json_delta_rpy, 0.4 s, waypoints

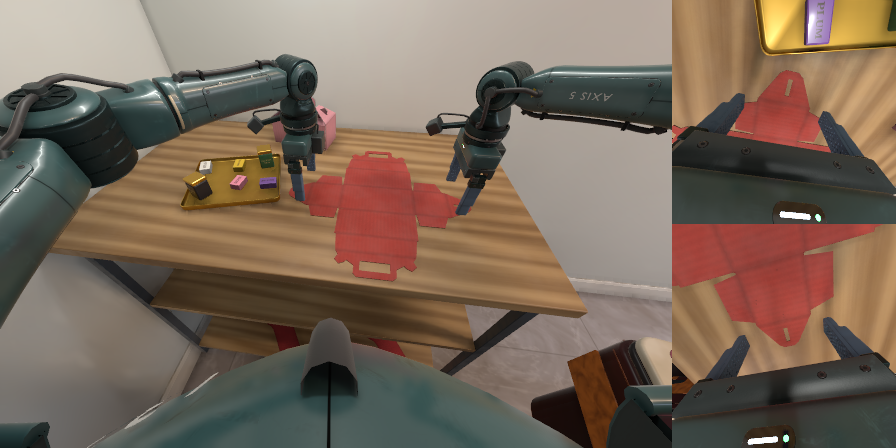R 524 -274 842, 1 -1 -100, 99 -16 1, 104. L 574 59 842, 1 0 -100, 99 -16 1, 104. Base. Head -1 46. Camera 109 -1 1176, 69 -1 -72, -2 -100 0

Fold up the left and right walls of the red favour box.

{"right": {"position": {"x": 0.6, "y": 0.7, "z": -33.2}}, "left": {"position": {"x": 3.0, "y": 0.5, "z": -33.5}, "rotation": {"roll": 0.0, "pitch": 0.0, "yaw": 0.5}}, "base": {"forward": -0.2, "left": 0.0, "turn_left": 0.0}}
